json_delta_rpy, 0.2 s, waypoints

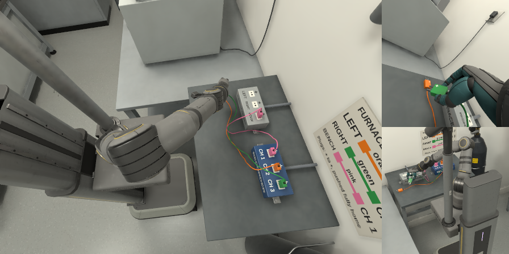R 429 237 108, 6 26 -96, 57 79 25, 12, tips 13 22 104, 13 54 105, 6 37 53. Base. Camera 305 -212 732, -3 43 -90, 99 -10 -8

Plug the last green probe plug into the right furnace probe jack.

{"arm": {"position": {"x": 91.7, "y": -43.9, "z": 4.7}, "rotation": {"roll": -37.0, "pitch": -27.5, "yaw": 36.5}, "grip": 0.00, "thumb": {"thumb_x": 0.9, "thumb_y": 10.9, "thumb_z": -2.8}, "index": {"index_x": 2.3, "index_y": -11.2, "index_z": -3.2}, "middle": {"middle_x": 0.0, "middle_y": 0.3, "middle_z": -0.1}}, "base": {"forward": 0.4, "left": 0.3, "turn_left": 0.0}}
